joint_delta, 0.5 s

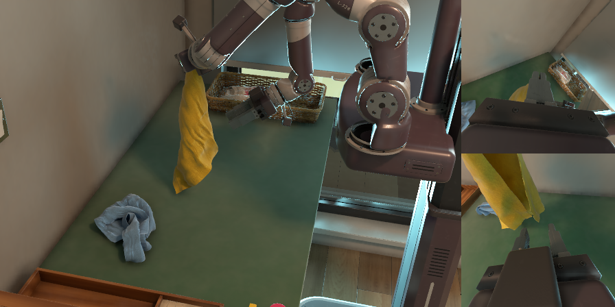R joints -4 19 71 98 -18 -68 -3, 445 -98 959, 80 34 -49, 40 -92 0, 41. L joints -2 8 42 89 -82 -48 -116, 539 9 1177, 49 -76 -44, -72 -63 28, 2. Torso joints 804. Base. Camera 127 1312 1744, 19 -83 -53, -97 -24 2

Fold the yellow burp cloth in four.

L500500500500500500500498 B500500500
